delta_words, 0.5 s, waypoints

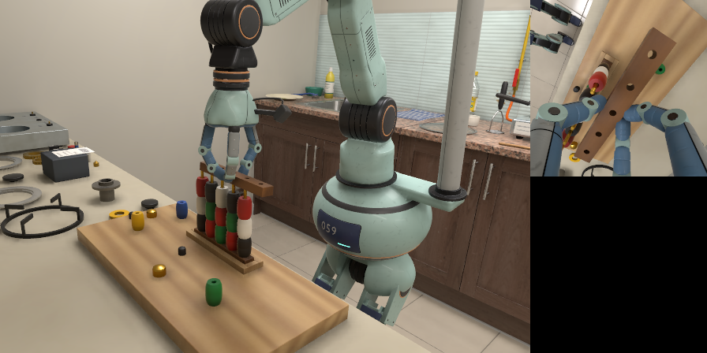R -52 227 692, 0 100 0, -75 0 -66, 18, tips 0 -24 146, 7 11 142, -8 11 141. Base. Camera 450, 1 31 95, 100 -4 0

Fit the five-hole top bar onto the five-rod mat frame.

R left 36 up 3 away 68 tipaway 0 close 14t500512496i500493499m500494499
